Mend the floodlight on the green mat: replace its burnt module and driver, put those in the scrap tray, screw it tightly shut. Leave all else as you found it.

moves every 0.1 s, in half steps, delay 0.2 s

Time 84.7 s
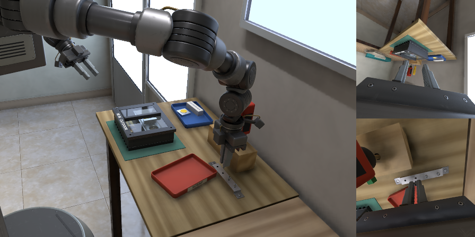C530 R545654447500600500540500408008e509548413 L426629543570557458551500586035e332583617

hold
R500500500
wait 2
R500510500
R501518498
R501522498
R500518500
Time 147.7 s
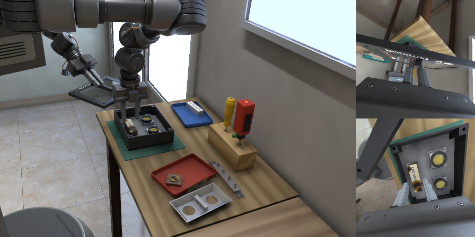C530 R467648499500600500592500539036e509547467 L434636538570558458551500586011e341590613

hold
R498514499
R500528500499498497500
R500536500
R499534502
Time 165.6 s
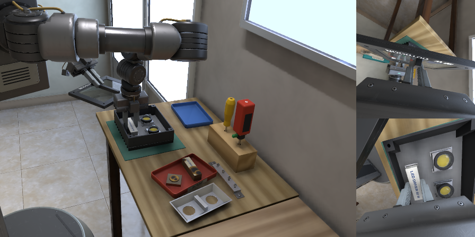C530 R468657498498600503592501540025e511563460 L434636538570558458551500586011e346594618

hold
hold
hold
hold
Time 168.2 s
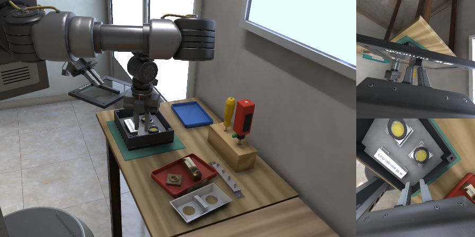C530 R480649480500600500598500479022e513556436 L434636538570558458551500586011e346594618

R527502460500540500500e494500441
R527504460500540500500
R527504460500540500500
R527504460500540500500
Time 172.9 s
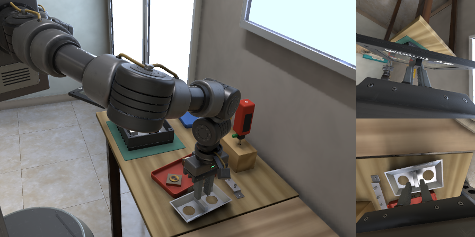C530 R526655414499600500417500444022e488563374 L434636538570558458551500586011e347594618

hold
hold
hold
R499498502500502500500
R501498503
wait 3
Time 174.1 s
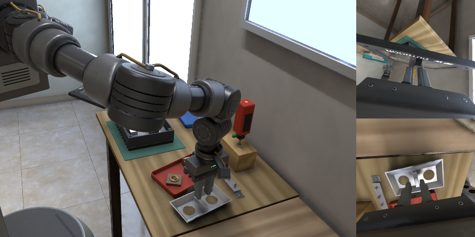C530 R526658414500600500417500444022e489563375 L434636538570558458551500586011e347594618

R500526500
R502518501
R500510500
hold
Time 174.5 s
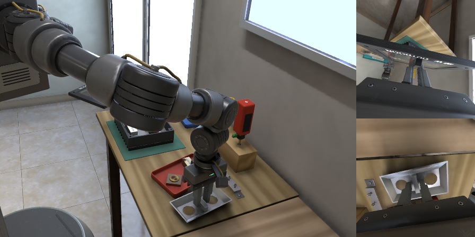C530 R526663414500600500417500444022e490564376 L434636538570558458551500586011e347594618

hold
R498498499500500500487
hold
hold
hold
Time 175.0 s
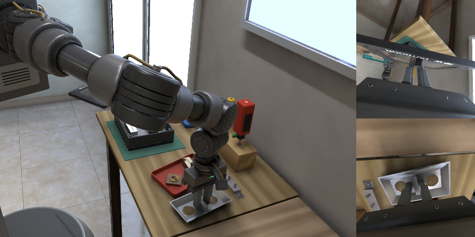C530 R526664414500600500417500444022e490564376 L434636538570558458551500586011e347594618

hold
hold
R500488500
R500478500
R500470500
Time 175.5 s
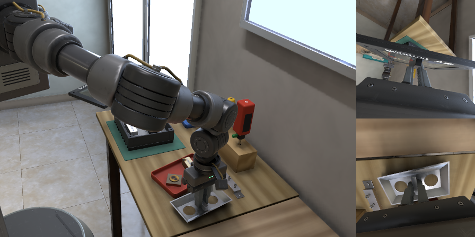C530 R526663414500600500417500444011e490564376 L434636538570558458551500586011e347594618

R498466503500498500500
R490454517500492500500
R484444537500484500500
R470450561500474500500
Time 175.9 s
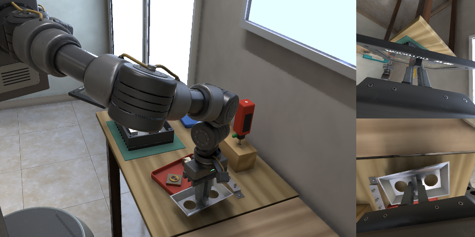C530 R526656415500600500418500443011e488563374 L434636538570558458551500586011e347594618

R461468581500464500500
R457486593499460502500
R457494593499460502500
R457498593500460500500
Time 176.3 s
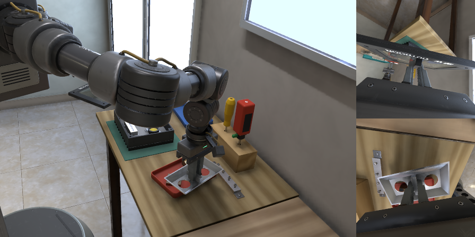C530 R519649430501600500433500426011e493562380 L434636538570558458551500586011e347594618

R457498593500460500500e543492566
R456496595500460500500e544490577
R456496595500460500500e545488583
R455498592502460501500e538482588
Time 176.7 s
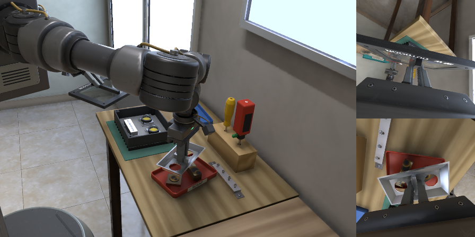C530 R510648449501600500457500410011e502560394 L434636538570558458551500586011e347594618

R457496593502458501500e536482596
R455496592500460500500e532484605
R455498592500460500500e528476610
R457496593500460500500e520476615
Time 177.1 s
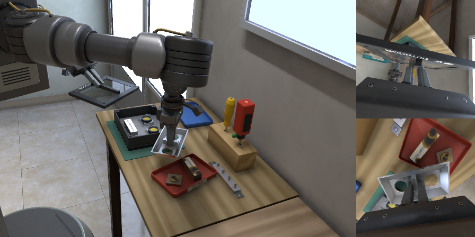C530 R501648468501600500484500401011e510557413 L434636538570558458551500586011e347594618

R457496593500460500500e514488609
R455498592501460503500e506496607
R456498590501460503500e500494606
R461496586500462500500
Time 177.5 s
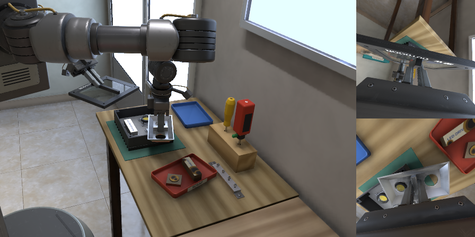C530 R491648489500600500516500401011e513554436 L434636538570558458551500586011e347594618

R463496578501466498500
R471498559500474500500
R479498541500482500500
R491500520
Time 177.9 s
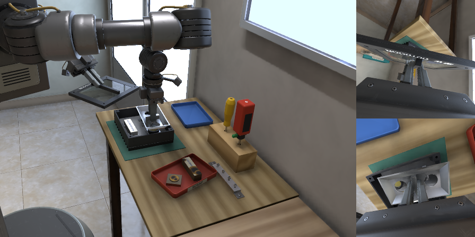C530 R485647503501600500536499407011e511553455 L434636538570558458551501586011e347594618

R497500505502498501500
hold
hold
hold
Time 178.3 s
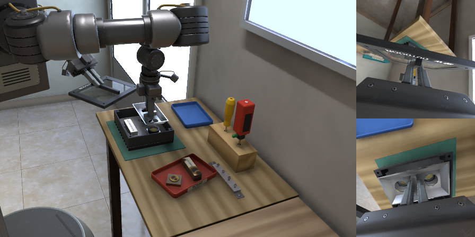C530 R484647506500600500540500408011e511553458 L434636538570558458551500586011e347594618

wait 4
R502510501
R503520502
R503524502
R501518503
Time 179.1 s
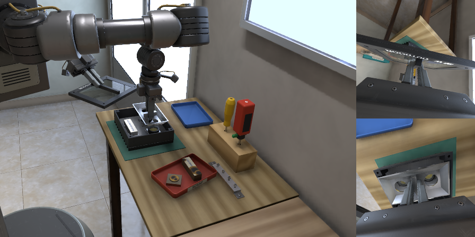C530 R484649506500600500539500408011e511555458 L434636538570558458551500586011e347594618

R499514502
R498512499
R500514500
R500514500
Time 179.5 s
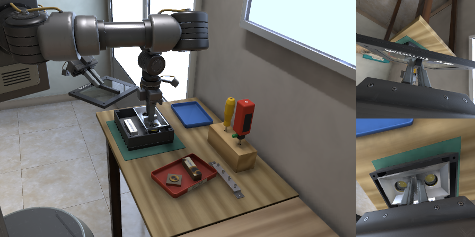C530 R485653506500600500539500408011e511558458 L434636538570558458551500586011e347594618

hold
hold
hold
R498500499500500500511
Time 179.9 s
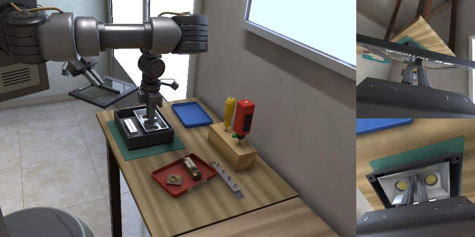C530 R485655506500600500539500408011e511559459 L434636538570558458551500586011e347594618

hold
hold
hold
hold
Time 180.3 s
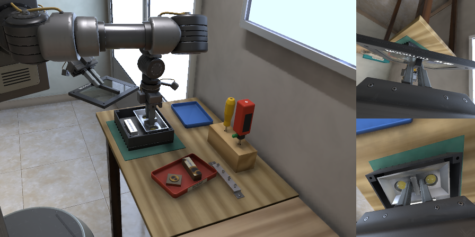C530 R484655506500600500539500408022e511559459 L434636538570558458551500586011e347594618

hold
R501488498
R501478498
R500470500
R497466501
R486452508500508500500e495462509
R471438518500516500500e488442525
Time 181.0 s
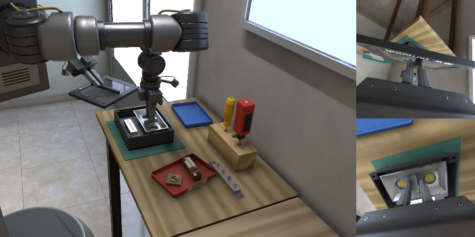C530 R485650506500600500540500408022e511555458 L434636538570558458551500586011e347594618

R453438531500526500500e480432548
R439450539500534500510e474446563
R431464541500540500500
R431474541500542500500
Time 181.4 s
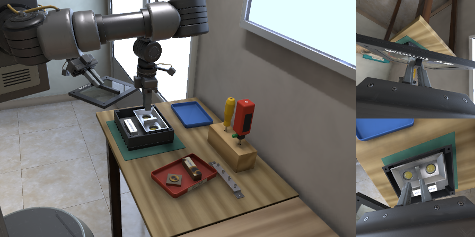C530 R476638512501600501524500403026e507544466 L434636538570558458551500586011e347594618

R432476544500542500500e467476571
R433478542499540502500e457464572
R432476544499540502500e455462568
R431478541500540500500e454474566
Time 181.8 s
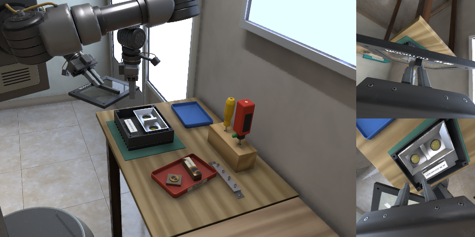C530 R464633519501600500498500400032e500538481 L434636538570558458551500586011e347594618

R431480541500540500500e453484563
R434482541502540501500
R438486541502538501500
R444494535500534500500
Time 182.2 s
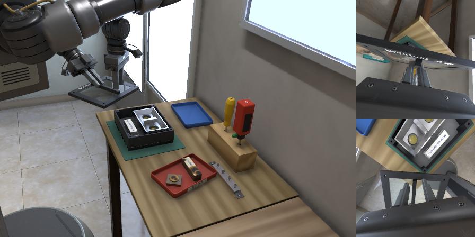C530 R448629529501600500467500406032e490534494 L434636538570558458551501586011e347594618

R457508527500524500500
R472516517500516500500
R489514508
R497506501
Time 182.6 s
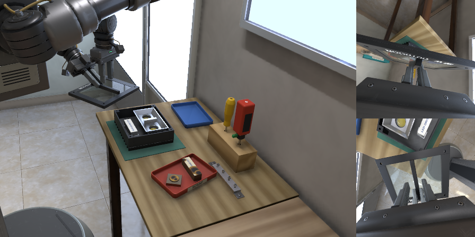C530 R440629535501600500451500413032e484536502 L434636538570558458551500586011e347594618

hold
hold
hold
R500520500501500503500
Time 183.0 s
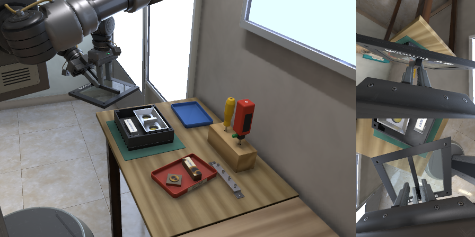C530 R439630535501600500449500414032e484536503 L434636538570558458551500586011e347594618

R500536500
R501540498
R498528499
R498516499502500501500
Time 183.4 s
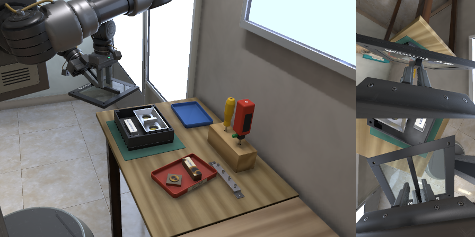C530 R439637535499600500449500414032e484541503 L434636538570558458551501586011e347594618

hold
hold
R500500500500500500468
hold
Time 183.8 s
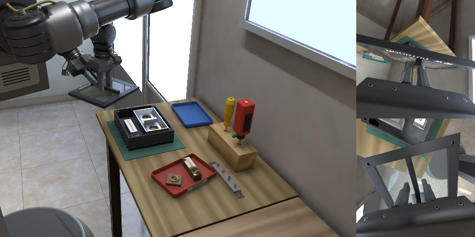C530 R439638535499600501449500414032e485543503 L434636538570558458551500586011e347594618

hold
hold
hold
hold
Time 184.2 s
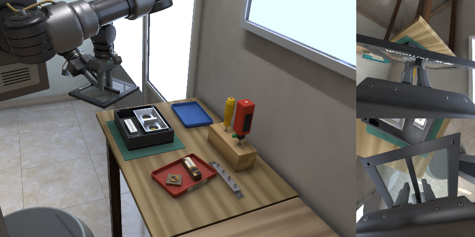C530 R439638535499600500449500414032e485543504 L434636538570558458551500586011e347594618

hold
hold
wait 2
L498498499500500500525
hold
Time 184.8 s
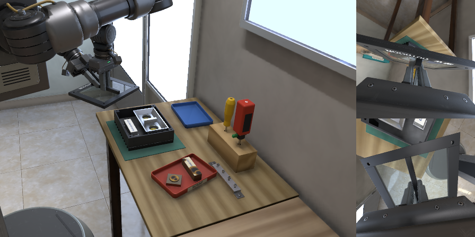C530 R439638535499600500449500414011e485543504 L434636538570558459551500586011e347594618

hold
hold
R498496499 L500500500
hold
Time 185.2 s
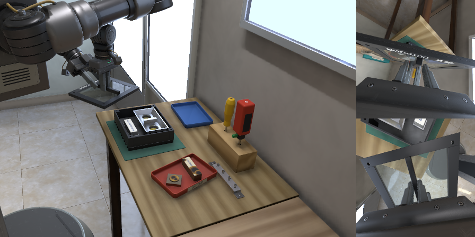C530 R439638535499600500449500414011e485543504 L434636538570558458551500586036e347594618

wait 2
L490492506
L480482512501502498500
L470474517
R501498498500498500500 L467472518
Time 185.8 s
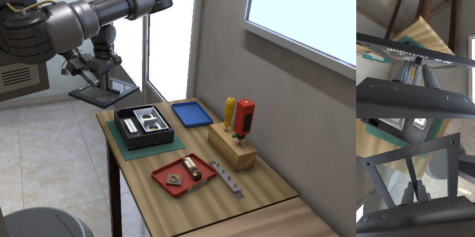C530 R439638535499600501449500414011e485543504 L432634539570558458551500586036e344593619

R510500490500490500500 L472476517498500499500
R522502478500482500500e515494481 L480482512
R535502462500474500500e529490466 L490492506
R543504453500466500500 L497496501
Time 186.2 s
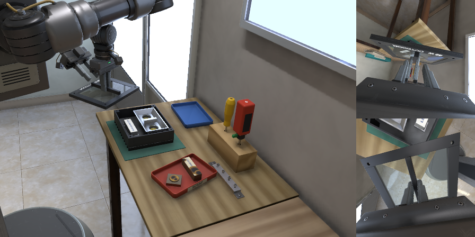C530 R441639532499600500457500410011e487543502 L426629543571557458551500586036e338588622

R546506448500462500500
R546506448500462500500
R547506449500462500500
R546506450500462500500
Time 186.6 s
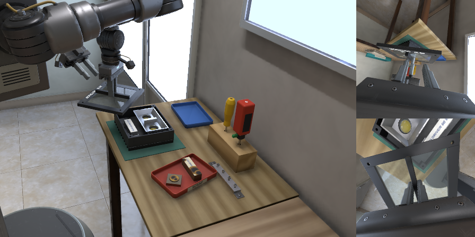C530 R450640523499600501479500402011e495543492 L426629543570557458551500586036e337588622

R546506450501462498500
R546504448499462497500
R546504448498462499500e530496439
R546504450500462500500e527496435
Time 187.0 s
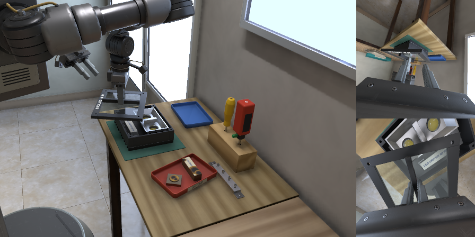C530 R459642513499600501507501400011e502544480 L426629543570557458551500586036e337588622

R543506453500464500500
R538504457500468500500
R529502468500476500500
R522500478500484500500
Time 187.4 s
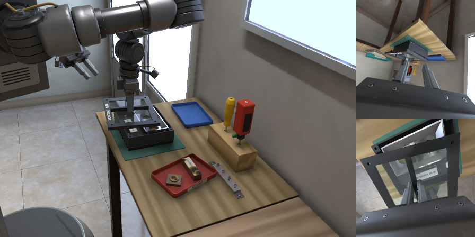C530 R468643503499600500532500405011e507544467 L426629543570557458551500586036e337588622

R510500487498492499500
hold
hold
hold
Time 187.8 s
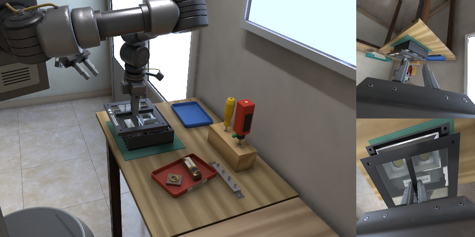C530 R471644500499600500539500408011e509545463 L426629543570557458551500586036e337588622

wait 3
R500496500
hold
R500496500
R500496500
hold
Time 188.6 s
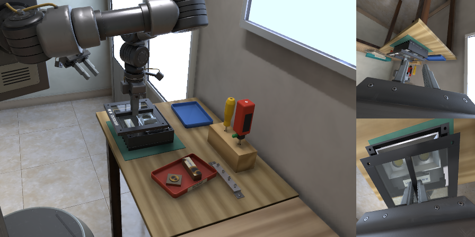C530 R471643500499600499539500408011e509545463 L426629543570557458551500586036e337588622

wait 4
R517502507
R533508514501498498500
R538516514
R528518511
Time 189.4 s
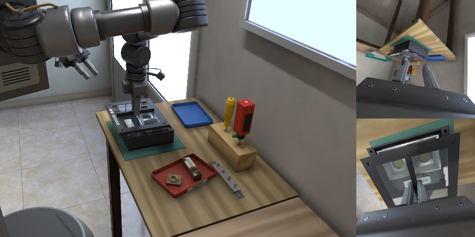C530 R474644502500600500539500408011e509546461 L426629543571557458551500586036e337588622

R517512507
hold
hold
hold
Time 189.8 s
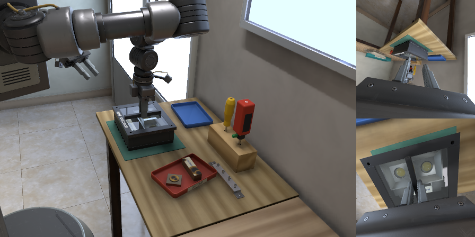C530 R478647503500600500540500408011e510548461 L426629543570557458551500586036e337588622

hold
R498502499
R498506499
R498508499
R499506502
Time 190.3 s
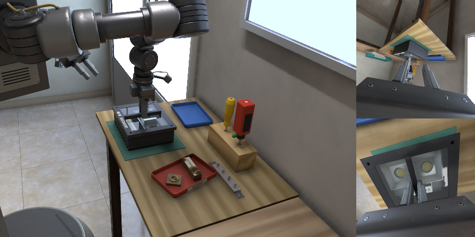C530 R478648503500600500540500408011e510549461 L426629543570557458551500586036e337588622

hold
R500500500
R500500500500500500500
hold
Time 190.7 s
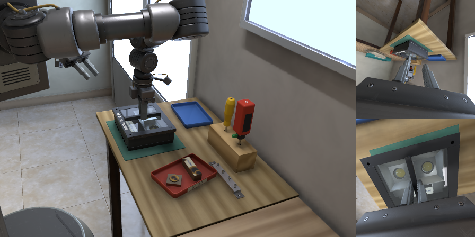C530 R478649503500600500540500408011e510549461 L426629543570557458551500586036e337588622

hold
R500498500500500500521
hold
hold
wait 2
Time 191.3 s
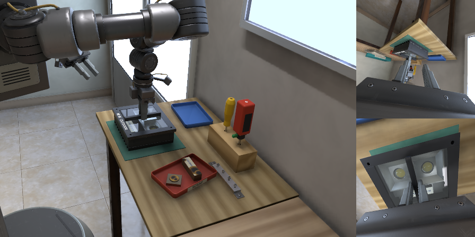C530 R478649503500600500540500408028e510549461 L426629543570557458551500586036e337588622

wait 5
R500502500
hold
hold
hold
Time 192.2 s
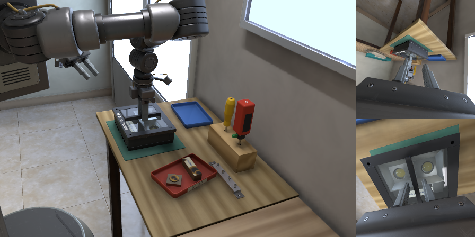C530 R478649503500600500540500408032e510550461 L426629543570557458551500586036e337588622

R501488498
R501476494
R506468473500506500500
R513468445500512500500e508474438
R522482416500518500500e512484410
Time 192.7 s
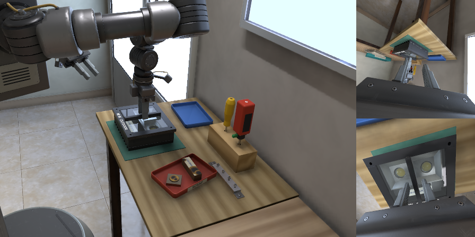C530 R478645501500600500538500408032e510547458 L426629543571557458551500586036e337588622

R530498398500522500490e511500387
R542510393500524500500e506514370
R555512398499524497500e498520368
R574510413500524496500e489518377
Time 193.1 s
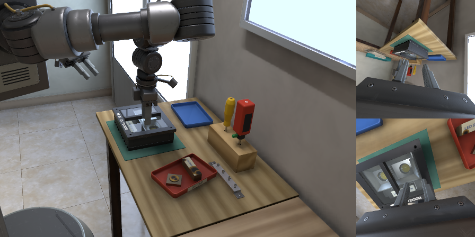C530 R485644482500600501525501403025e512546436 L426629543570557458551500586036e337588622

R587512427499522493500e485516397
R600512441500520491500e482514414
R609510453499518490500
R613508463499518490500
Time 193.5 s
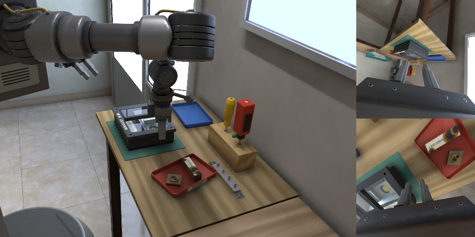C530 R501646467504600501509500400022e509549413 L426629543571557458551500586036e337588622

R614506468500516488500
R614508473500516488500e496520479
R611514473500514488500e499520493
R601526476500514488500e503518504
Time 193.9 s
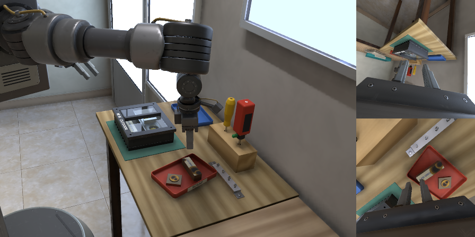C530 R525648459511599500497500400022e507553406 L426629543571557458551500586036e337588622

R586536482500512491500e505530507
R556540490
R528540495500504496500
R509526500
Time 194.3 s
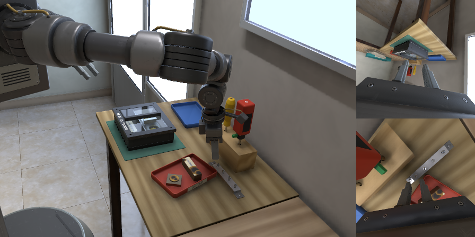C530 R542654455516599498489500401022e508558407 L426629543570557458551500586036e337588622

hold
hold
hold
hold
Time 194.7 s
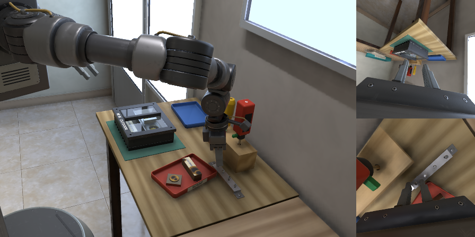C530 R543658455517598498488500401022e508559408 L426629543570557458551500586036e337588622

R499512502
R499522502500498500484
R499518502
hold
R500500500
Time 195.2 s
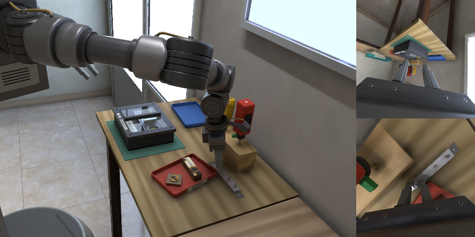C530 R543660455517598499489500401017e508561409 L426629543570557458551500586036e337588622

hold
hold
R500498500
R500494500
R500490500
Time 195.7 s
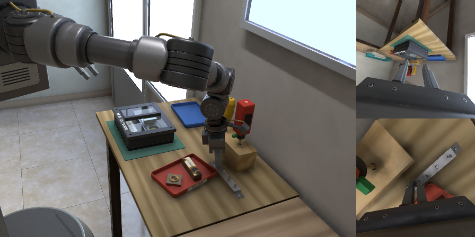C530 R543661455517598499489500401008e508561409 L426629543570557458551500586036e337588622

R500488500
R500484500
R500480500
R500476500
